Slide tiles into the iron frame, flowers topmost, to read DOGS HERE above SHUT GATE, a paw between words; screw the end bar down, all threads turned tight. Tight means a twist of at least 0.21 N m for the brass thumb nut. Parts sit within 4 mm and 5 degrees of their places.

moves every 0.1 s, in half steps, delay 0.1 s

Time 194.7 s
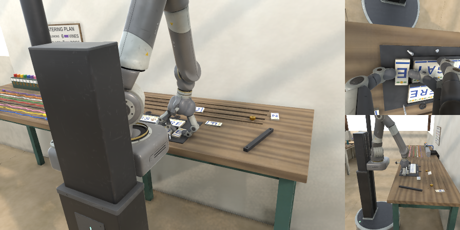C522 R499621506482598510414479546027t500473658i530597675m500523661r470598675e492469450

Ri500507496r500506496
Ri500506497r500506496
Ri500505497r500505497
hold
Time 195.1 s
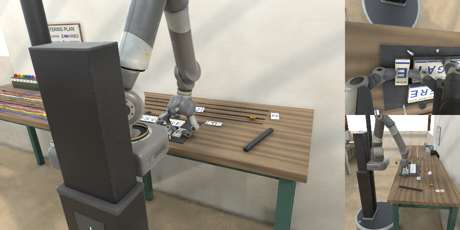C522 R499621506482598510414480546027t500473658i530606670m500523661r470606670e492469450

R499498502t500501500i500499500m500498499r500500501
Rt500499500i500497502m500501500r500497502
R496498502t500498500m500502500
Rt500496500i500498501m500504500
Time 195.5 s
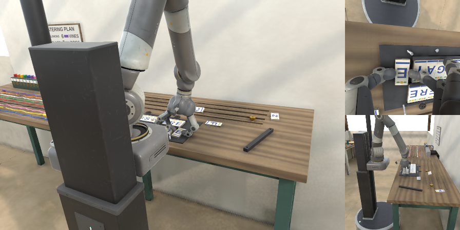C522 R498621507482598510414480546027t500473658i530607670m500523661r470607670e492469451

R500498503t500494500i500502498m500507500r500503498
R502498504t500496500i500511493r500511493
R494498510i500513491r500514490
R481498516i500513491m500502499r500513490
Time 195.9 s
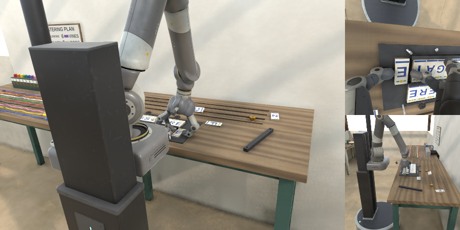C522 R498621507482598510414480546038t500468658i530613667m500530661r470611667e492469451

R466498521i500508493r500510492
R455498525i500506495
R458498522i500503497r500504497
R470498517i500503497
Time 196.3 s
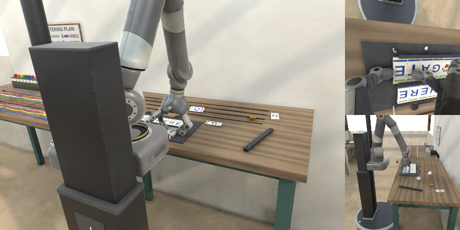C522 R490621512482598510414480546040t500467658i530621661m500531660r470623658e490469454

R485498508i500505496
hold
Rt500503500
Rt500504500i500501498
